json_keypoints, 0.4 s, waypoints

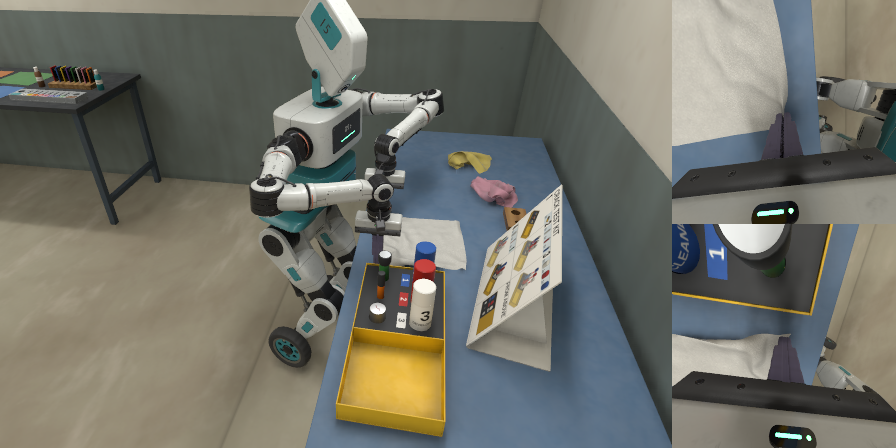R 404 -306 14, 0 3 -100, -95 -30 -1, 0. L 319 -70 14, 2 -5 -100, -95 -30 0, 2. Base. Camera 813 -1298 888, -40 72 -57, 88 48 -1
{"right": {"points": [404.5, -309.9, 133.5, 413.6, -303.2, 13.6, 394.5, -309.3, 13.5]}, "left": {"points": [317.4, -64.0, 133.6, 308.8, -73.4, 13.8, 329.9, -66.6, 13.8]}, "base": [0.0, 0.0, 0.000]}

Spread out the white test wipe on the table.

{"right": {"points": [404.8, -310.3, 133.5, 414.8, -303.5, 13.5, 392.3, -310.9, 13.6]}, "left": {"points": [317.0, -63.5, 131.8, 308.0, -73.3, 12.0, 330.3, -66.3, 12.0]}}
